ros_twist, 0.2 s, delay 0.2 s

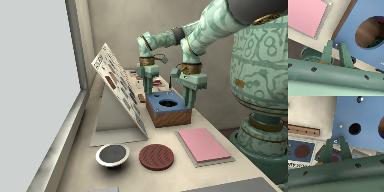R 517 -94 884, -1 0 -100, -51 86 1, 18. L 375 66 883, 1 0 -100, 41 -91 0, 18. Base. Camera 556 629 1145, -3 -93 -37, -100 4 -3

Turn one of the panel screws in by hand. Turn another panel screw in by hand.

right_twist: {linear: {x: 0.000, y: 0.000, z: 0.000}, angular: {x: 0.00, y: 0.00, z: 0.00}}
right_gripper: {position: 0.000}
left_twist: {linear: {x: 0.000, y: 0.000, z: 0.000}, angular: {x: 0.00, y: 0.00, z: 0.00}}
left_gripper: {position: 0.000}
cmd_vel: {linear: {x: 0.000, y: 0.000}, angular: {z: 0.00}}
